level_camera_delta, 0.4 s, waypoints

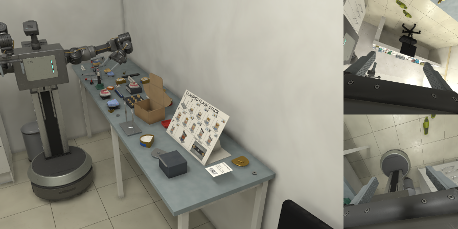R -1018 689 1905, 0 100 0, -90 0 -45, 110. L -460 738 2156, -65 53 -54, 67 7 -74, 110. Base. Camera 1039, 0 46 89, 100 1 0

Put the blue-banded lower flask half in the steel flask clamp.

R500500500 L545501545559438523500 B500500500
